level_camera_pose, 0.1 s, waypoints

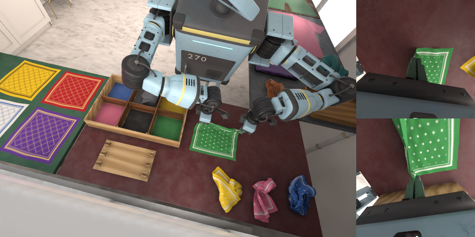R 185 704 409, 2 100 5, -23 5 -97, 2. L 387 708 363, -1 100 0, -46 0 -89, 2. Base. Camera 793, 7 86 51, 100 -9 0
R546676352502600505477505403002 L597677341499600500454500411002 B500500500

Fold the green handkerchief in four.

R544676347504599511477511403001 L595676335500600500444500417001 B499500500
